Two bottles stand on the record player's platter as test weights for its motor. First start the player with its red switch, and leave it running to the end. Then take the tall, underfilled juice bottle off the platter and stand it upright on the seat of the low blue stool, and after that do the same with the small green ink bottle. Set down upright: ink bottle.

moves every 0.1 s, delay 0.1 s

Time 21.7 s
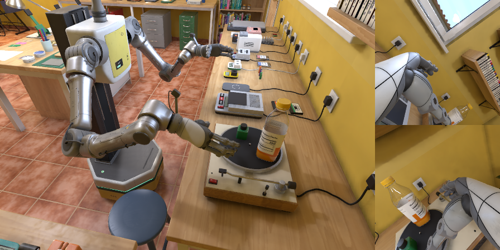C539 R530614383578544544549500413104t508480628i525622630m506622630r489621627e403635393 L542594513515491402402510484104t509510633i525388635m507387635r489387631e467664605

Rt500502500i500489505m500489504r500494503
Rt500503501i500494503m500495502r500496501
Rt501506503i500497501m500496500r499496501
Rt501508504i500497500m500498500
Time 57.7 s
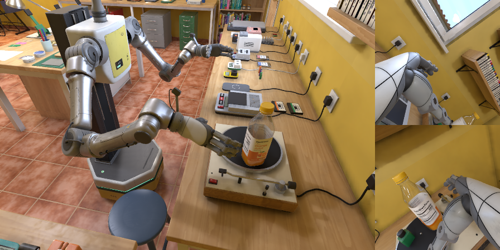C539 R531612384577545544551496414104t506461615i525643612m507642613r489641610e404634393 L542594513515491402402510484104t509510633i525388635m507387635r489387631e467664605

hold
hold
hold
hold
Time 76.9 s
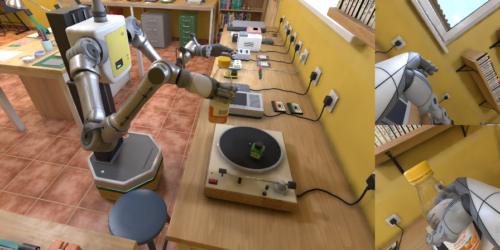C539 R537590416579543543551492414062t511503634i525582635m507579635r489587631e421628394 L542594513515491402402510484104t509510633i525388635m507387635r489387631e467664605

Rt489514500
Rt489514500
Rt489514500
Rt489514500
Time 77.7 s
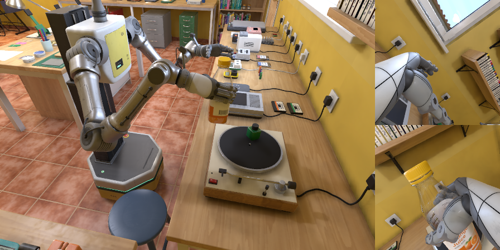C539 R537590416579543543551492414062t511502634i525582635m507579635r489587631e421628394 L542594513515491402402510484104t509510633i525388635m507387635r489387631e467664605

Rt489514500
Rt489514500
Rt489514500
Rt489514500
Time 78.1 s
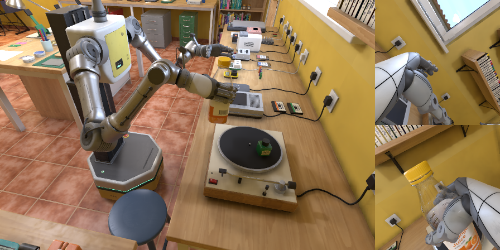C539 R537590416579543543551492414062t511502634i525582635m507579635r489587631e421628394 L542594513515491402402510484104t509510633i525388635m507387635r489387631e467664605

Rt489514500
Rt489514500i500496500
Rt489514500
Rt489514500
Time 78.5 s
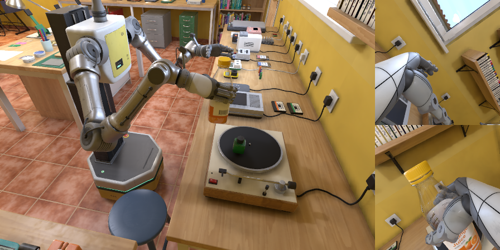C539 R537590416579543543551492414062t511502634i525582635m507579635r489587631e421628394 L542594513515491402402510484104t509510633i525388635m507387635r489387631e467664605

Rt489514500i500495500
Rt489514500r501496499
Rt489514500
Rt489514499
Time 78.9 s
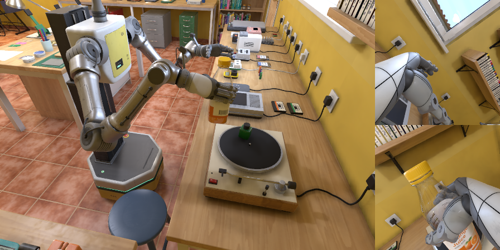C539 R537590416579543543551492414062t511502634i526582635m507579635r490587631e421628394 L542594513515491402402510484104t509510633i525388635m507387635r489387631e467664605

Rt489514499
Rt489514499
Rt489513500
Rt489513500
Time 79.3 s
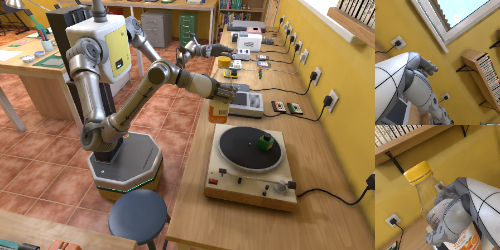C539 R537590416579543543551492414061t511504633i526582635m507579635r490587631e421628394 L542594513515491402402510484104t509510633i525388635m507387635r489387631e467664605

Rt489513500
Rt489513500
Rt489513500
Rt489513500
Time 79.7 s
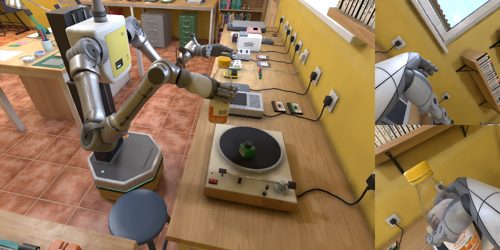C539 R537590416579543543551492414061t511503634i526582635m507579635r490587631e421628394 L542594513515491402402510484104t509510633i525388635m507387635r489387631e467664605

Rt489514500
Rt489514500
Rt489514500
R495498499500501501500t489514500
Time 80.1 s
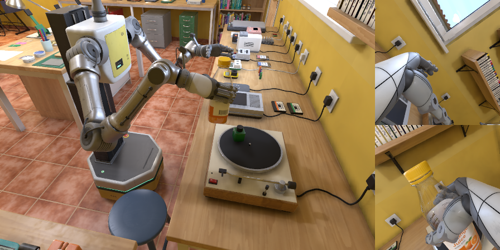C539 R537590416579543543551492414062t511503634i526582635m507579635r490587631e421628394 L542594513515491402402510484104t509510633i525388635m507387635r489387631e467664605

R489500495t489514500
R479502490499503500500t489514499
R468504484499504500500t489514499
R459505479500505500500t489514500e461508493
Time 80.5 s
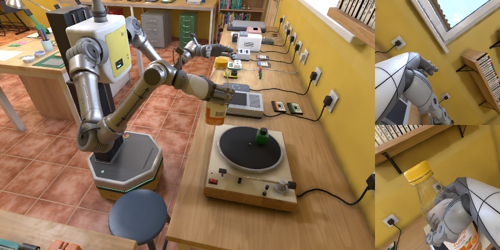C539 R531592412581543540548492413061t511503634i526582635m507579635r490587631e413629392 L542594513515491402402510484104t509510633i525388635m507387635r489387631e467664605

R454506475500505501500t489513500e456509495
R453508474500506501500t489513500e453510497
R452509473500506501500t489513500e449508499
R452511474500507501500t489513500
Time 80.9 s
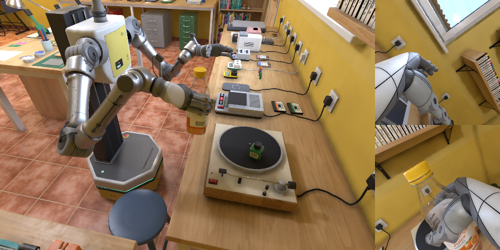C539 R512595401584543534541492409061t511503634i526582635m507579635r490587631e392633391 L542594513515491402402510484104t509510633i525388635m507387635r489387631e467664605

R452512474499507500500t489514500
R452515475499506500500t489514500
R453518476500506501500t489514500r500496500
R454521477500507501500t489514500e454517521
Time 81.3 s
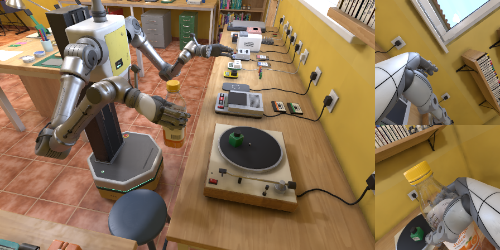C539 R492602390587543525532492406062t511503634i526582635m507579635r490587631e370638396 L542594513515491402402510484104t509510633i525388635m507387635r489387631e467664605

R455524478500507501500t489514500
R456527479500507500500t489514500
R458530480500507500500t489514500
R460534483500506501500t489514500
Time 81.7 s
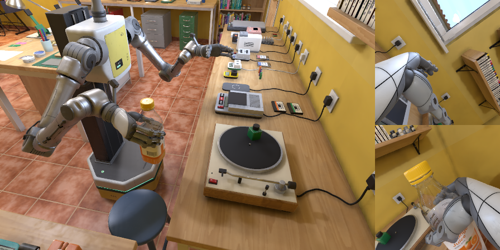C539 R474613380589543517522492403062t511503634i526582635m507579635r490587631e351645409 L542594513515491402402510484104t509510633i525388635m507387635r489387631e467664605

R462538486500506501500t489514500
R465542488500506500500t489514500
R469544491500506500500t489514500
R473546494500506501500t490514500e480515540
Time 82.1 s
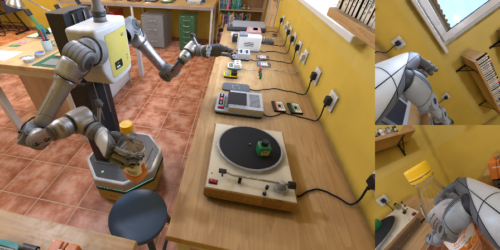C539 R459630373590543509514492401062t511502634i526582635m507579635r490587631e336651426 L542594513515491402402510484104t509510633i525388635m507387635r489387631e467664605

R477549497500505501500t490514500
R481551499500505501500t490514500
R484553501500505501500t490514500
R486552503500504500500t490514500
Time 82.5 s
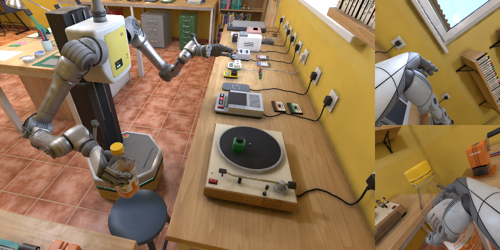C539 R449655371590544501505492400062t511502634i526582635m507579635r490587631e330656441 L542594513515491402402510484104t509510633i525388635m507387635r489387631e467664605

R487552505500504500500t490514500
R487553505500504501500t490514500
R488553504500504501500t490514500
R488552504501503501500t490514500
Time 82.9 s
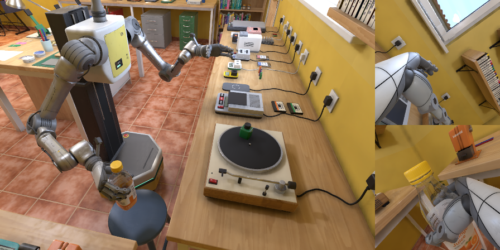C539 R444675373590543497500492400062t511502634i526582635m507579635r490587631e328658450 L542594513515491402402510484104t509510633i525388635m507387635r489387631e467664605

R488550504501503501500t490514500
R489544503500503500500t490514500
R492536503500503500500t490514500
R494530502500502501500t490514500
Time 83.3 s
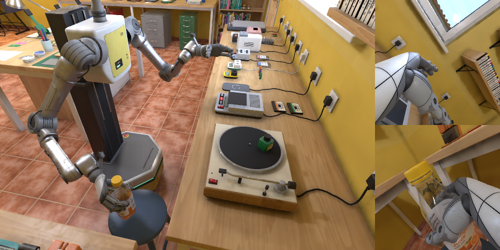C539 R440696374590543493496492400062t511502634i526582635m507579635r490587631e328658452 L542594513515491402402510484104t509510633i525388635m507387635r489387631e467664605

R495528502500502501500t490514500
R496527501t490514500
R497527502t490514500
R498524501t490514500
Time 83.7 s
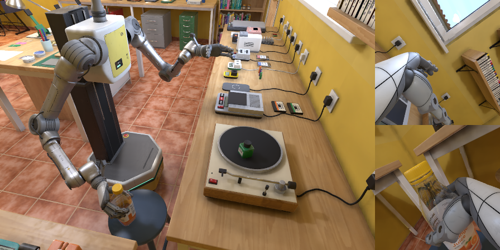C539 R439711374590543491494492401062t511502634i526582635m507579635r490587631e331659450 L542594513515491402402510484104t509510633i525388635m507387635r489387631e467664605

R499519500t490514500
R499512501t490514500
R499504501t490514500m500498500
Rt490514500
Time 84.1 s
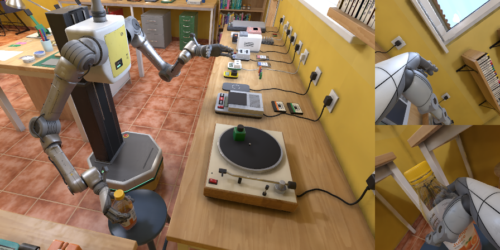C539 R438717374590543491494492401062t511502634i526582635m507579635r490587631e332660448 L542594513515491402402510484104t509510633i525388635m507387635r489387631e467664605

Rt490514499
Rt490514500
Rt490513500m499497499
Rt490513500
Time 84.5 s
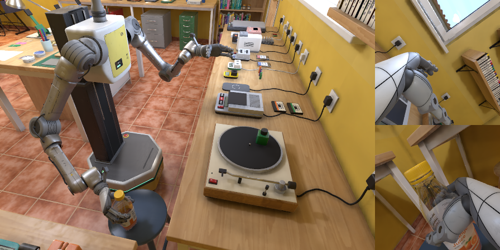C539 R438717374590543491494492401061t511503634i526582635m507579636r490587631e332660448 L542594513515491402402510484104t509510633i525388635m507387635r489387631e467664605

R499500501t490514500
R499502501t490514500
R500502501t490514500
R500502500t490514500
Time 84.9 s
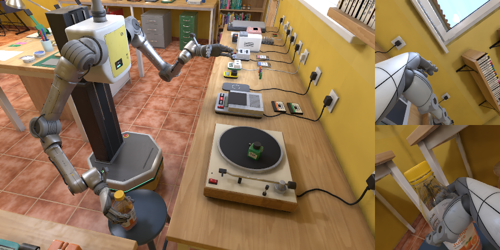C539 R438718374590543491494492401062t511503634i526582635m506579636r490587631e333660447 L542594513515491402402510484104t509510633i525388635m507387635r489387631e467664605

R499503501t490514500
R499503501t490514500
R499503501t490514500
R499502501t490514500
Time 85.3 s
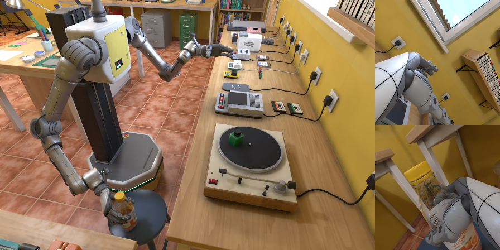C539 R439720374590543491494492401062t511503634i526582635m506579636r490587631e334661447 L542594513515491402402510484104t509510633i525388635m507387635r489387631e467664605

R499502501t490514500
R499503500t490514500
R499504500t490514500m500498499
R499498501t490514500
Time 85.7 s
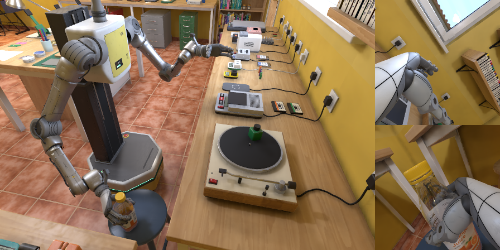C539 R438721374590543491494492401062t511503634i526582635m506579636r490587631e334661446 L542594513515491402402510484104t509510633i525388635m507387635r489387631e467663605

Rt490514500
Rt490514500m500497499r499496499
Rt490514500
Rt490514500
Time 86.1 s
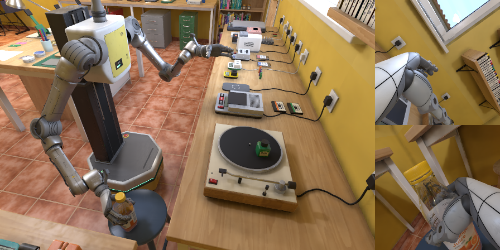C539 R438721374589544491494492401062t511503634i526582635m507579635r490587631e334661447 L542594513515491402402510484104t509510633i525388635m507387635r489387631e467664605

Rt490514500
Rt490514500
Rt490514500
Rt490514500
